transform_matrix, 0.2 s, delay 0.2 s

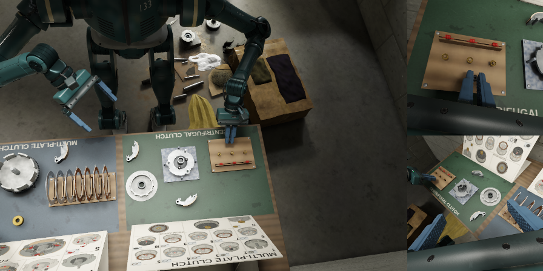R 418 -95 1108, 47 58 -67, 78 -62 1, 110. L 449 338 871, 63 -6 -77, -9 -100 1, 8. Base. Camera 870 35 2036, -35 17 -92, 13 98 13
right matrix: 0.411 0.781 0.471 0.418 0.524 -0.625 0.578 -0.095 0.746 0.010 -0.666 1.108; gripper: 0.110
left matrix: 0.770 -0.092 0.631 0.449 -0.066 -0.996 -0.065 0.338 0.634 0.009 -0.773 0.871; gripper: 0.008
base: 0.000 0.000 0.000

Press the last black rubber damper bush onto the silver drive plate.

right matrix: 0.411 0.781 0.471 0.418 0.524 -0.625 0.578 -0.095 0.746 0.009 -0.666 1.108
left matrix: 0.764 0.147 0.628 0.461 0.119 -0.989 0.086 0.280 0.634 0.009 -0.773 0.900; gripper: 0.000
